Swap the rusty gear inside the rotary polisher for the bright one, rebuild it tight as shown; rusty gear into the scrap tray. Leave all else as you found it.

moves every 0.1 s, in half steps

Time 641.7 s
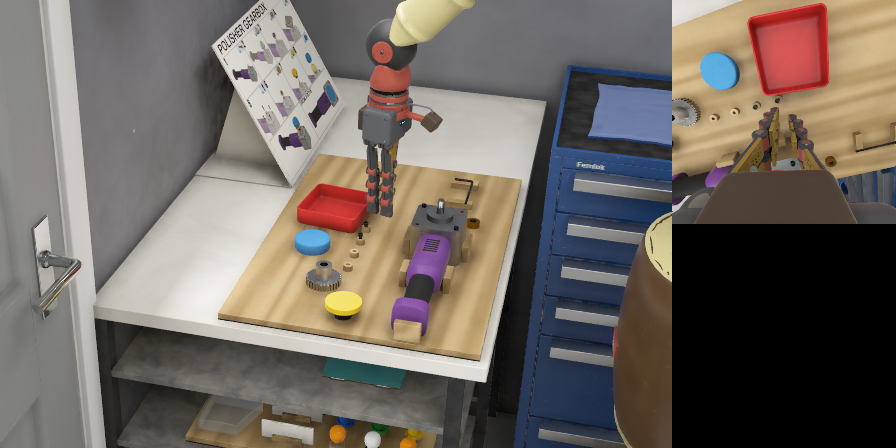C528 R524712675500600500553500585014e597573644

R531462492500602500500
R533464493500604500500
R533468493500604500500
R534470491498604499500
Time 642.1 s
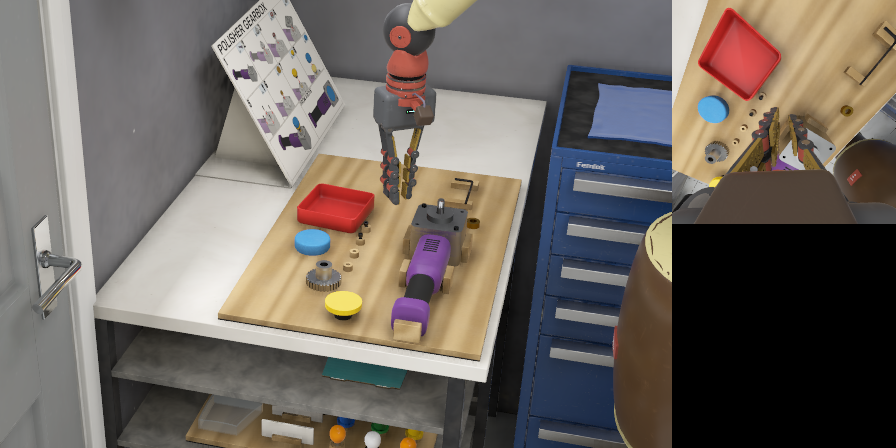C528 R530705673500600501596500529015e604568642

R534472491498602499500
R533476493500602500500
R531484492500598500500
R531494492500592500500
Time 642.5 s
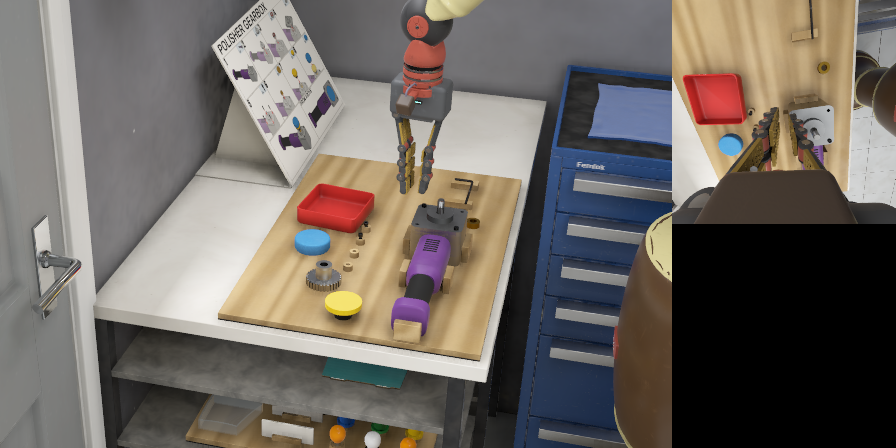C528 R537701672500600500591501459015e610564640

R526502493498578499500
R519510496498560499500
R513514499500540500500
R508512498500522500500
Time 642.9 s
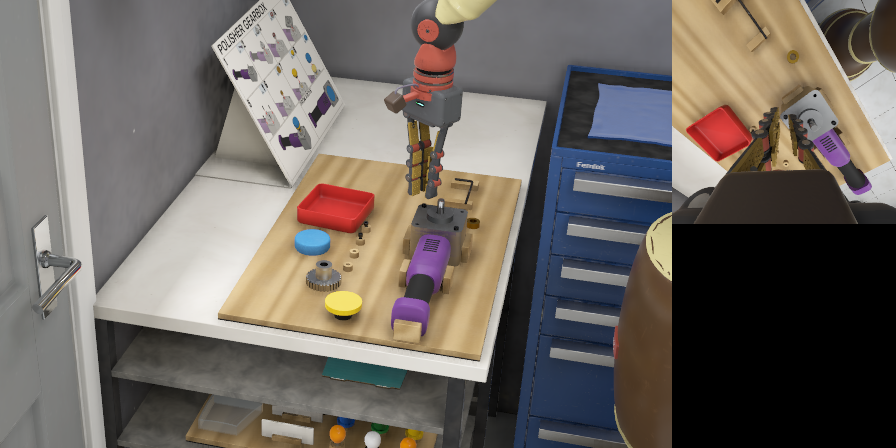C528 R541703671500600500565500424015e611563639

R507506497500510500500
hold
hold
hold
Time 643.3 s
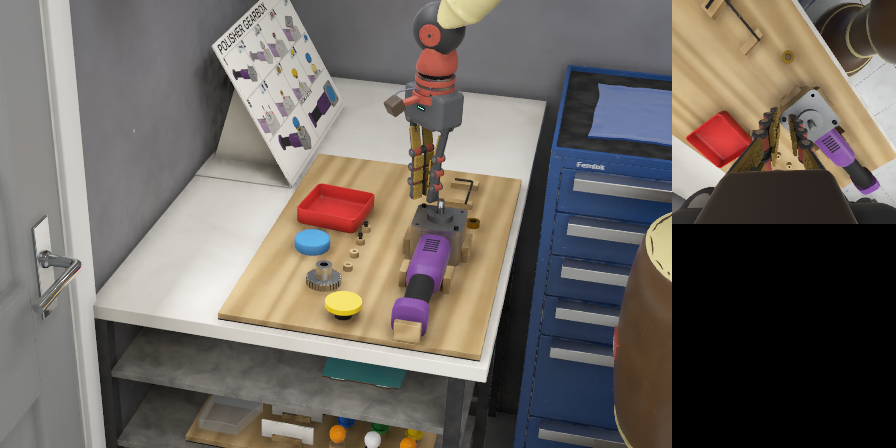C528 R541704671500600500561500421015e611563639

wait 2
R503506499
R503514499
R504516500
R502512501500504500500
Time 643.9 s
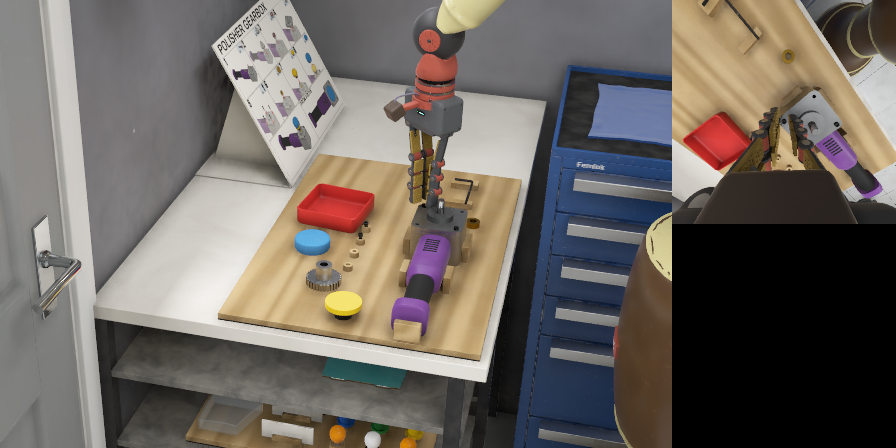C528 R541706671500600500561500421015e610565640

R504506498500524500500
R504500498500540500500
R504498498500534500500
hold
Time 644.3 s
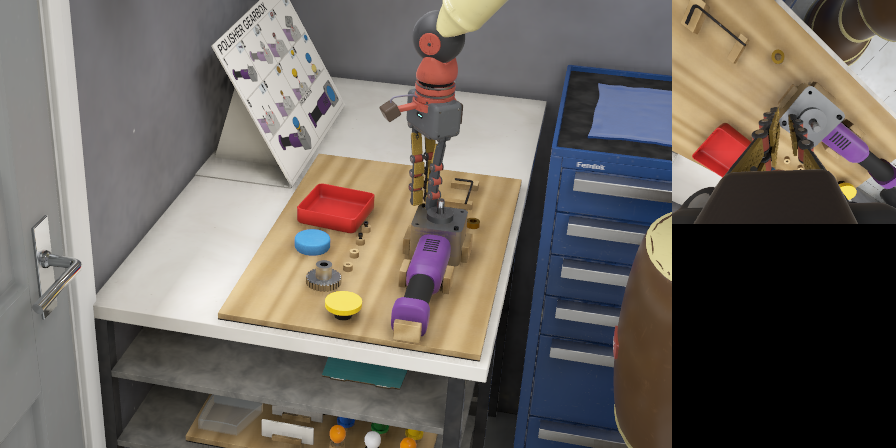C528 R541707671500600500545500411015e609565640

hold
hold
R503498499500500500486
hold
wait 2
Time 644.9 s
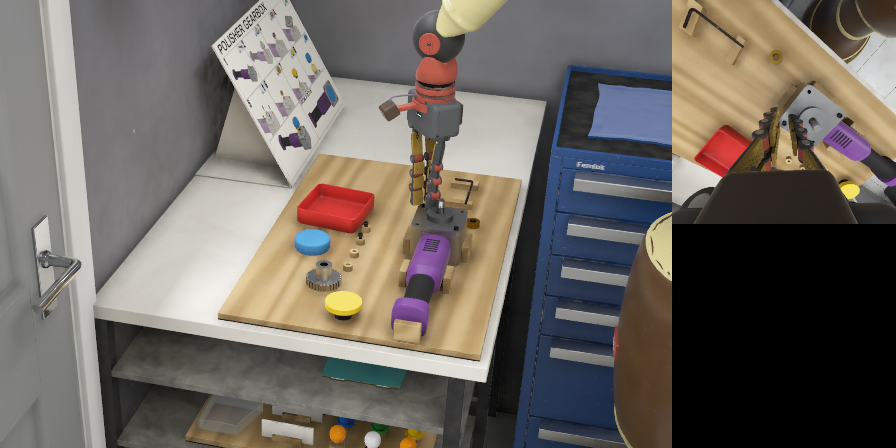C528 R541707670500600500543500410014e609565640

hold
hold
hold
hold
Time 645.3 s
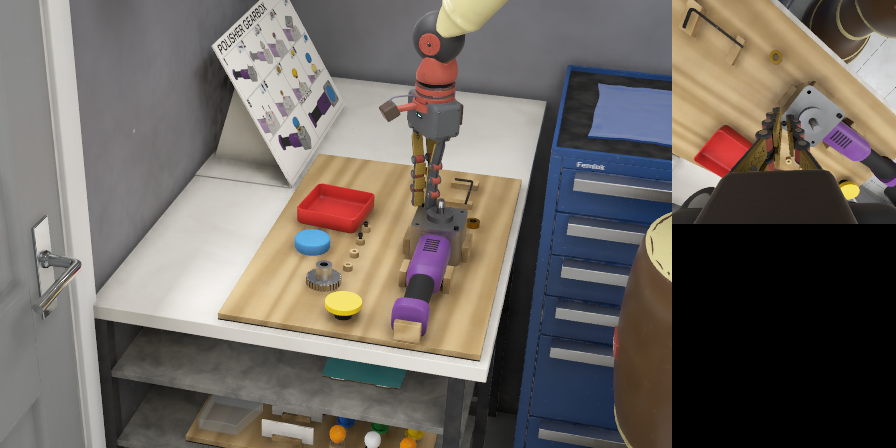C528 R542708670500600500543499410007e609565640

hold
hold
R500496500502474501500
R499496502502430501500
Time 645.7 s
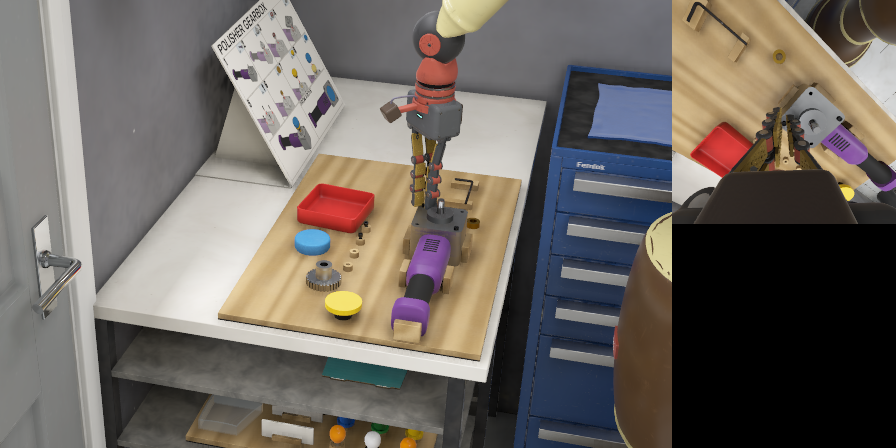C528 R541708671500600500554500416007e609565640

R498496503500394500500
R496496502500382500500
R496496502500380500500
R496496500499380502500
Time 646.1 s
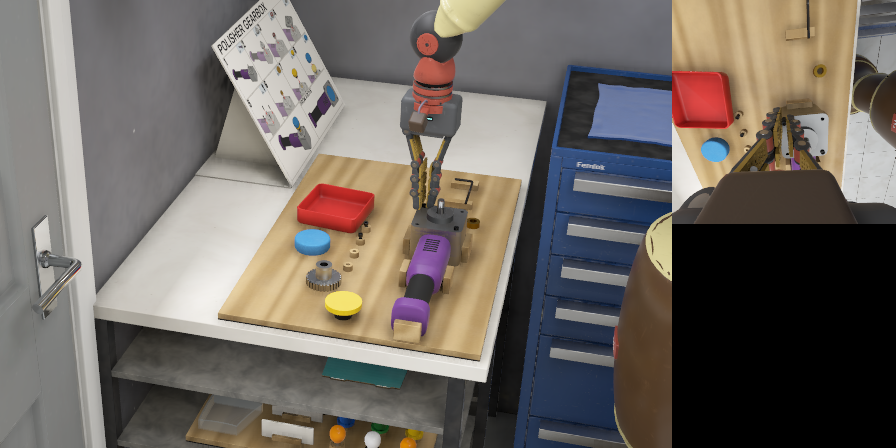C528 R540708671500600500598500482006e609565640

R496496500500380500500
R497496498500380500500
R497496498500380500500
R496496495499380502500
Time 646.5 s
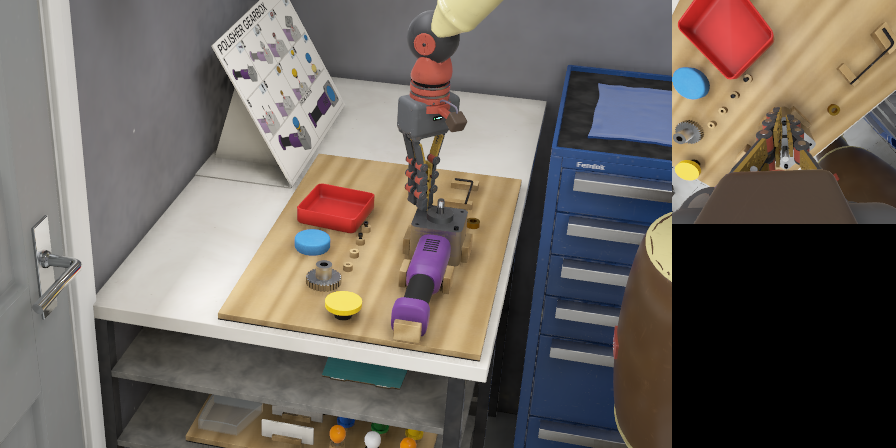C528 R539707671500600500579500561006e608566640

R496496495499380502500
R499496494500380500500
R500496493500380500500
R500496493500380500500
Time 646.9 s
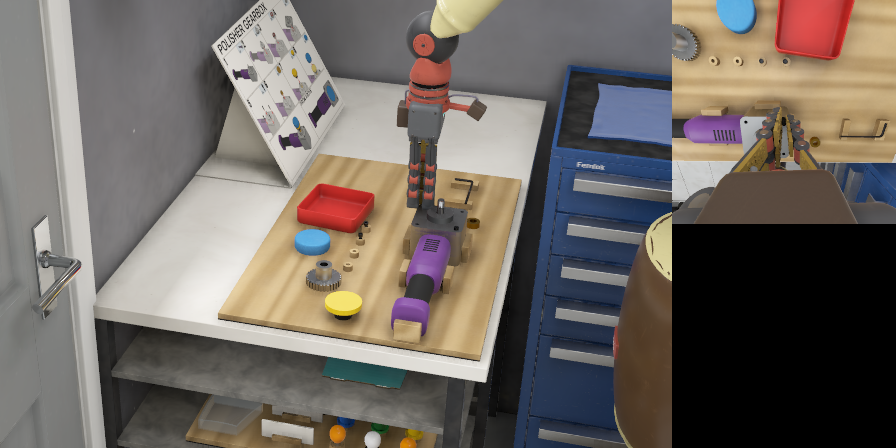C528 R539707670500600500507500600006e608566640

R502496494500380500500
R503496492500380500500
R503496495500406500500
R502496497500450500500
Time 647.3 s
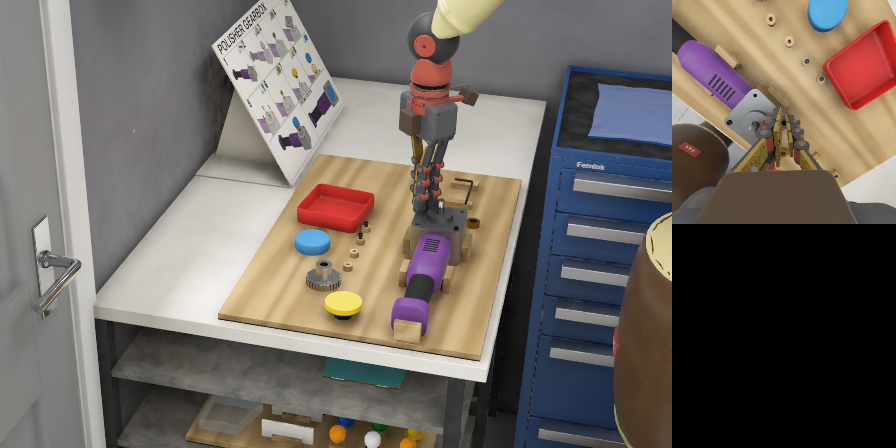C528 R539707669500600500439500579006e608565639

hold
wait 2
R501496498500500500510
R501496498500500500508
hold
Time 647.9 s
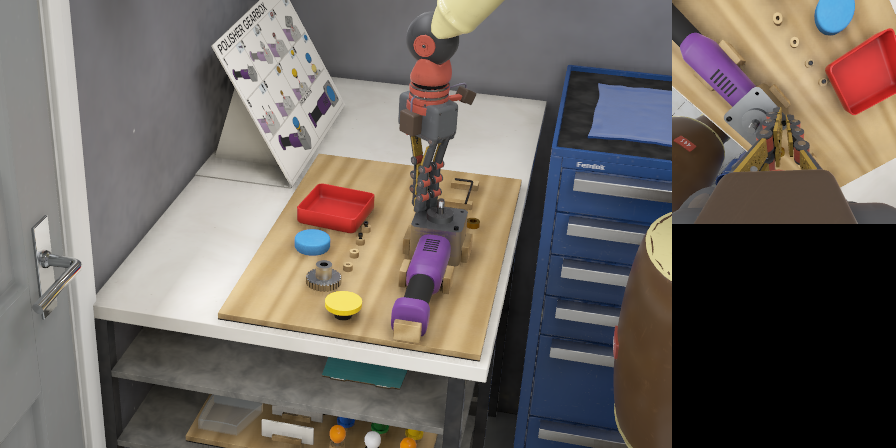C528 R539707669500600500437500578006e608566639

hold
hold
hold
R502498501499526502500
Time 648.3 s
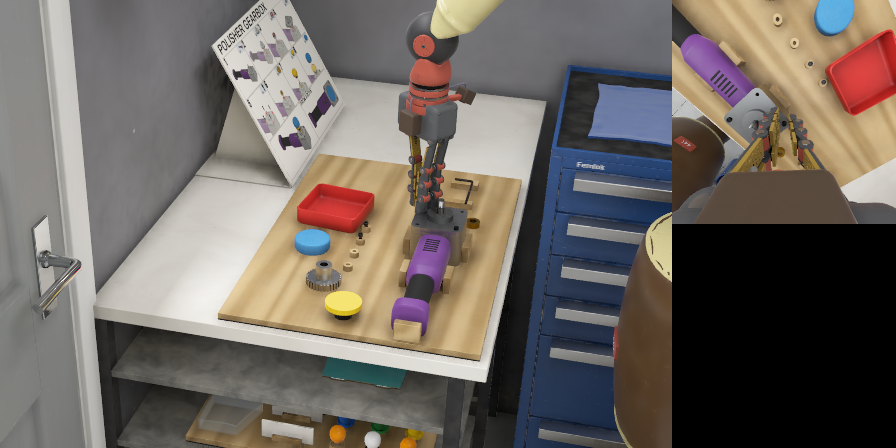C528 R539707669500600500437500578014e608565639

R501498503499570502500
R500498504500604500500
R501496506500616500500
R501496506500618500500
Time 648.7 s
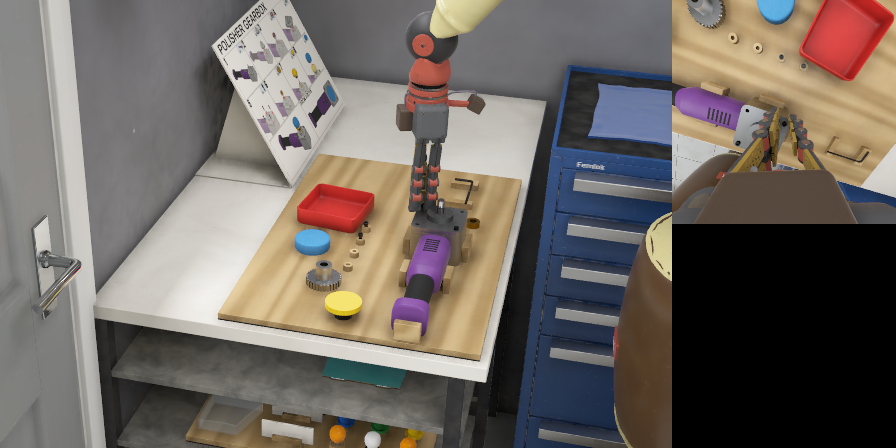C528 R538707670500600500493500600014e608566640

R503498507500618500500
R506498506500618500500
R507498504500618500500
R508496503500618500500
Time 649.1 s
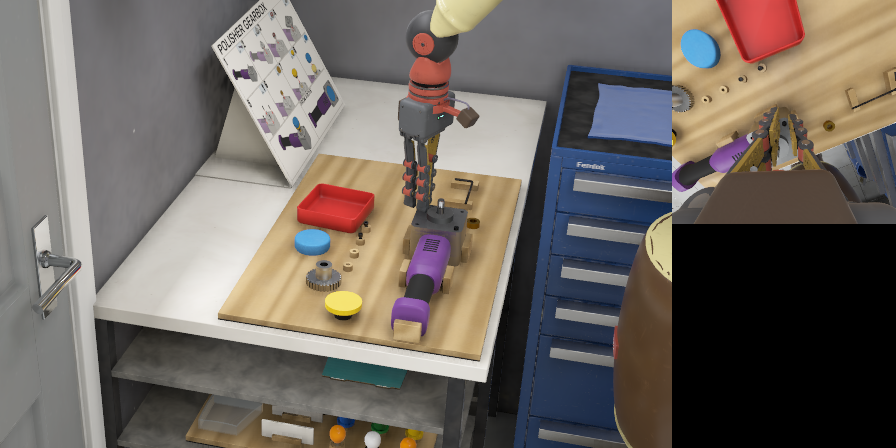C528 R539707671500600500569500572014e608566640

R508496503500618500500
R508496503500620500500
R509498501500620500500
R510498499500618500500
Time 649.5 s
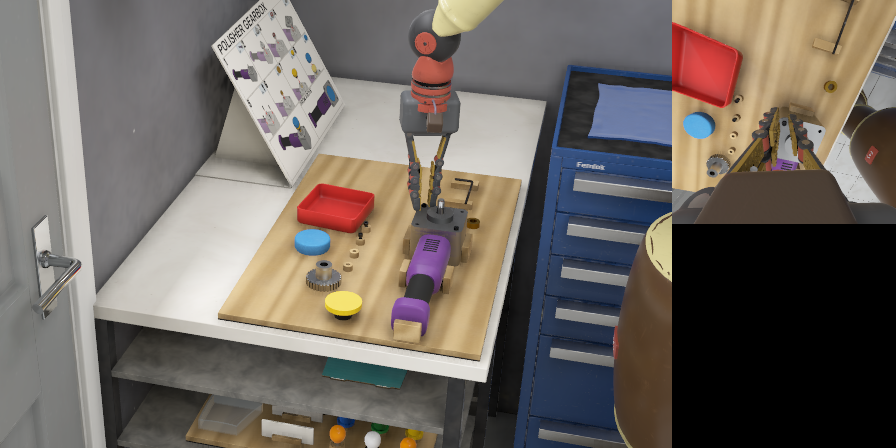C528 R540707671500600500600500497014e609566641

R508496498502618501500
R508496495502618501500
R506496494500618500500
R506498494500594500500
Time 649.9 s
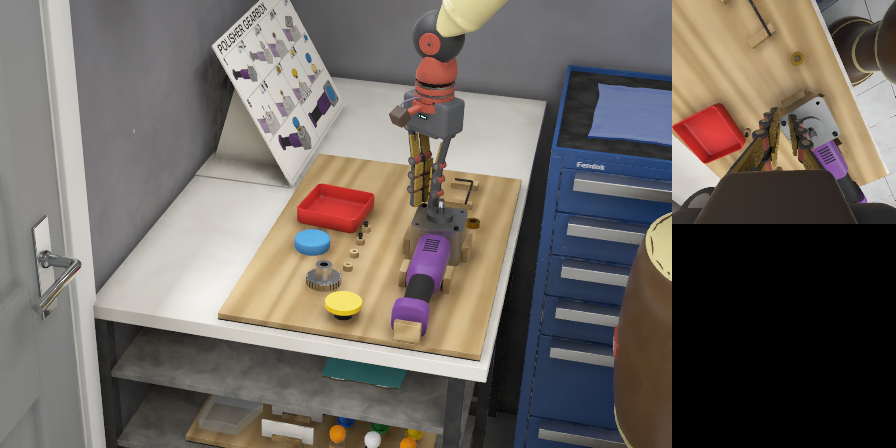C528 R541707671500600500566500425014e610565640

R504498498500550500500
hold
hold
R502496501499500502486
